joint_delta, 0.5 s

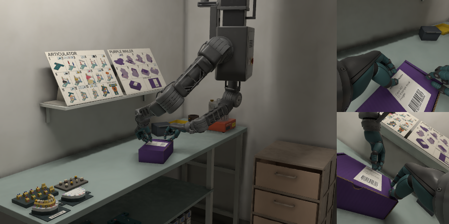R joints -1 19 -70 95 112 71 -82, 366 -14 88, 56 -4 -82, 82 -8 57, 0, tips 14 38 123, 16 62 125, 6 43 74, -10 40 66. L joints 36 39 -72 90 64 -35 27, 457 62 94, -33 -37 -87, -89 44 15, 16, tips 15 -31 125, 23 -63 125, 6 -62 125, -10 -40 66. Torso joints 588. Base. Camera -300 1972 671, 31 -93 -20, -95 -32 0

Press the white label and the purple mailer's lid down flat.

R500500499489498499507526t502473504i500500500m500500500r500500500 L479493497540430484567509t500500500i500500500m500483505r500500500 T499
